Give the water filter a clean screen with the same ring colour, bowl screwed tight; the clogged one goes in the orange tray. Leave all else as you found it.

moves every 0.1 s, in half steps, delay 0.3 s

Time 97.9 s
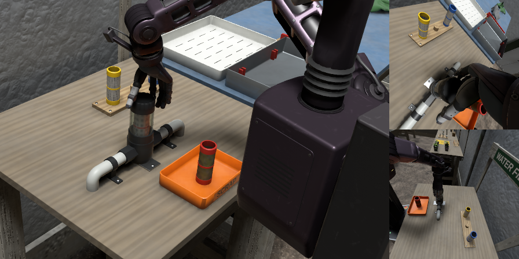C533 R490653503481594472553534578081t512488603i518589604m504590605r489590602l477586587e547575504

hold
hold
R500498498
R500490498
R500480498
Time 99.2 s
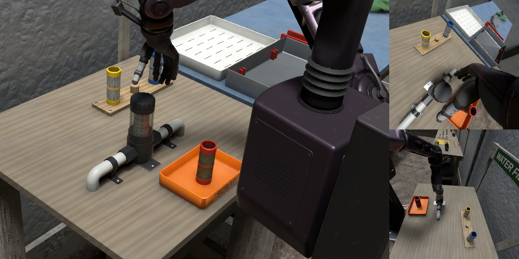C533 R494636506474594476540532586081t512489603i518588605m504590605r489590602l476588586e559563502

R544460525525464531500e620532541
R531472518519474522500e586532528
R516484509511486514500
R504494501505494505500
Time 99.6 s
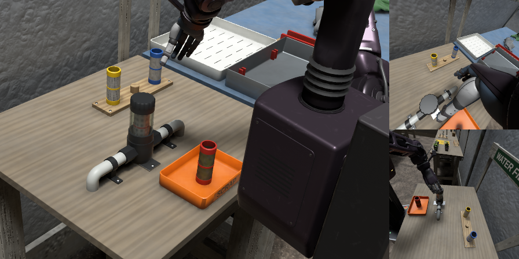C533 R504626513457589485508520598081t512489603i518588605m504590605r489590602l476588586e584563509

hold
hold
hold
hold
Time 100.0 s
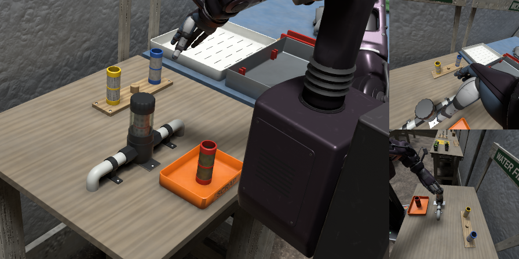C533 R506624514452587487500515599081t512489603i518588605m504590605r489590602l476588586e591566510

hold
hold
hold
hold
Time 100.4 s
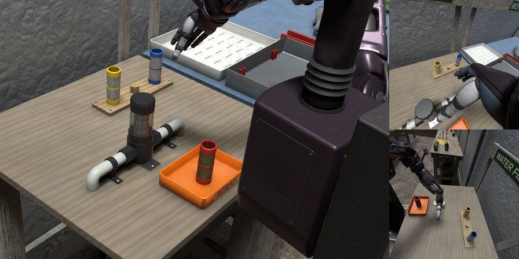C533 R506624514452587487500515599081t512489603i518588605m504590605r489590602l476588586e591566510

hold
hold
hold
hold
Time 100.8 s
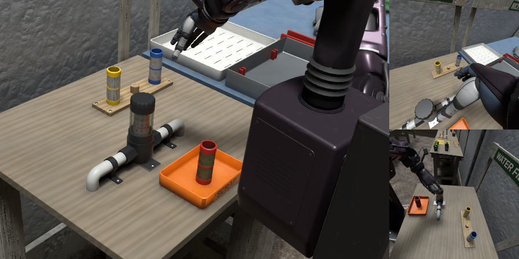C533 R506624514452587487500515599081t512489603i518588605m504590605r489590602l476588586e591566510

done
